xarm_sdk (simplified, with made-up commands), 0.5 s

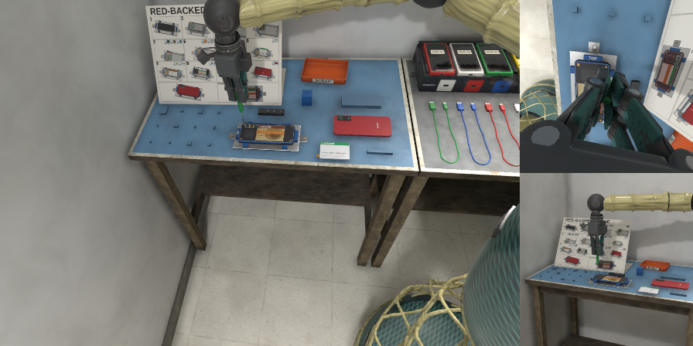R 864 -17 963, -1 0 -100, 42 -91 0, 6. Base. Camera 271 425 1585, 46 -37 -81, -72 -69 -9
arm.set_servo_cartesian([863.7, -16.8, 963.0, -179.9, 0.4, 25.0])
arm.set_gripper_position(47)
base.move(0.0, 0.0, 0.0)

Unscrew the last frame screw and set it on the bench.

arm.set_servo_cartesian([863.5, -16.7, 962.9, -180.3, -0.1, -34.3])
arm.set_gripper_position(0)
